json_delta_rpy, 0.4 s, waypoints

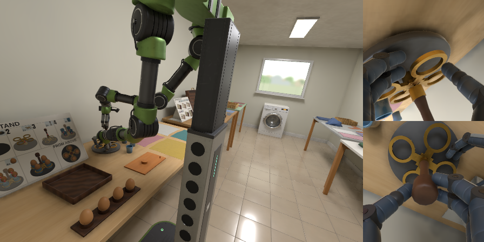R 599 -17 990, 0 0 -100, -60 80 0, 21, tips 0 -20 145, 12 19 146, -12 19 146. L 572 52 871, 59 -25 -77, 78 42 47, 45, tips 0 32 146, 12 -30 146, -12 -30 147. Base. Camera -336 763 1381, 42 -87 -26, -88 -46 11

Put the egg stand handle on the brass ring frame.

{"right": {"position": {"x": 1.3, "y": 1.0, "z": -1.7}, "rotation": {"roll": -0.3, "pitch": 0.1, "yaw": -27.9}, "grip": 0.05, "thumb": {"thumb_x": 0.0, "thumb_y": 20.7, "thumb_z": -8.3}, "index": {"index_x": 0.0, "index_y": -18.3, "index_z": -7.4}, "middle": {"middle_x": 0.0, "middle_y": -20.1, "middle_z": -8.4}}, "left": {"position": {"x": -1.4, "y": 0.0, "z": -7.1}, "rotation": {"roll": 0.1, "pitch": 0.0, "yaw": 0.0}, "grip": 0.46, "thumb": {"thumb_x": 0.0, "thumb_y": 0.3, "thumb_z": 0.0}, "index": {"index_x": 0.0, "index_y": -23.9, "index_z": 1.9}, "middle": {"middle_x": 0.0, "middle_y": 0.3, "middle_z": -0.1}}, "base": {"forward": 0.2, "left": 0.2, "turn_left": 0.0}}
